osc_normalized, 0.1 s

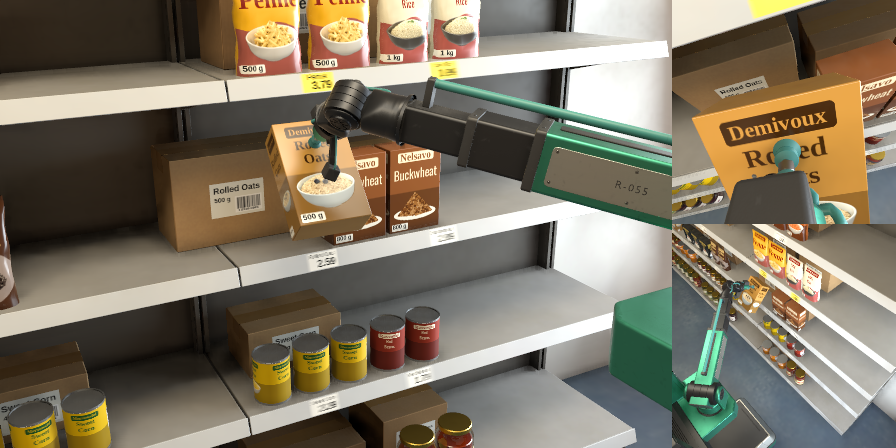R 691 407 256, 87 -7 -49, -7 -100 1, 0. Camera -555 971 577, 85 -41 -34, -44 -90 -2

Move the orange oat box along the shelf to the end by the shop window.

[-0.017, -0.151, 0.013, 0.008, 0.074, 0.010, 1.00]
